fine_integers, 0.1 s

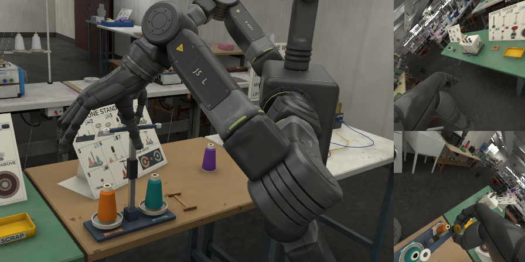R 421 -47 336, 0 1 -100, 37 93 0, 15, tips 16 31 124, 24 63 125, 6 61 124, -10 43 56, -22 41 51. L 332 432 452, 0 -1 -100, -96 -29 1, 96, tips 15 12 123, 21 -106 124, 4 -106 125, -13 -107 122, -28 -104 102. Base. Camera 93 1070 711, 12 -94 -32, -99 -15 7
42126,-4670,33617,-5849,-30848,-79,1545,1575,3145,12397,2409,6272,12481,589,6107,12445,-1012,4260,5594,-2188,4141,5062,33203,43237,45234,25213,-18616,17,9600,1502,1198,12309,2110,-10565,12424,401,-10619,12530,-1255,-10691,12154,-2815,-10436,10222,0,0,0

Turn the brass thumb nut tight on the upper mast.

41985,-4474,33644,-5836,-30865,-58,57,1714,4752,11859,2275,5555,12316,617,5322,12197,-1065,4211,5649,-2113,4059,5129,33197,43279,45219,25211,-18606,20,9600,1501,1197,12309,2110,-10565,12424,401,-10619,12530,-1256,-10691,12154,-2815,-10436,10223,-11,-4,3
